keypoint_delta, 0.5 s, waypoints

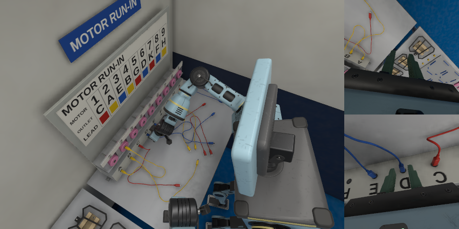R -133 1034 556, -46 85 25, -48 0 -88, 30. L 4 766 69, -10 100 0, -2 0 -100, 30. Base. Camera 1910, 0 83 57, 100 1 0

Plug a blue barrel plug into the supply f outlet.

R616475535509523440561521428 L500500500 B500500500
